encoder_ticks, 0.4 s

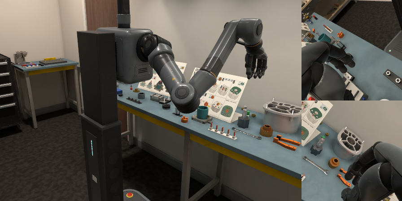R joints -25 51 63 130 79 -98 0, 328 -530 1209, 0 0 -100, 100 0 0, 15, tips 17 31 124, 25 62 125, 6 62 125, -14 63 121. L joints 22 64 -9 89 104 -103 -86, 488 389 1030, -1 -1 -100, 25 97 -1, 74, tips 17 -2 124, 28 -92 125, 6 -92 125, -13 -40 67. Torso joints 766. Base. Camera -666 -972 1443, 64 69 -34, 74 -68 1
1763,2627,2761,3532,2952,932,2054,15,17,31,124,25,62,125,6,62,125,-14,63,121,2298,2771,1942,3060,3232,881,1071,74,17,-2,124,28,-92,125,6,-92,125,-13,-40,67,766,0,0,2048

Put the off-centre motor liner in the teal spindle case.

1763,2628,2760,3531,2951,931,2053,15,17,31,124,25,62,125,6,62,125,-14,63,121,2327,2704,1852,2968,3152,871,894,73,17,-2,123,27,-92,125,6,-92,125,-13,-40,67,767,0,0,2048
